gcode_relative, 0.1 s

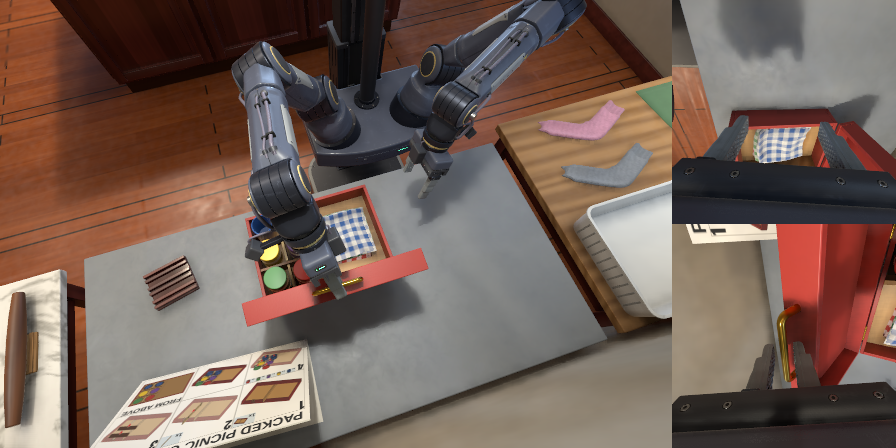R 634 -314 1124, 53 20 -83, -84 0 -54, 21. L 409 -37 976, 17 -24 -95, 98 0 18, 80. Base. Camera 758 -345 1730, -36 10 -93, 30 95 -2

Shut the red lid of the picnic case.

T1 G91 G1 X0.0 Y0.0 Z0.0 A0.0 B0.0 C0.0 S18.0
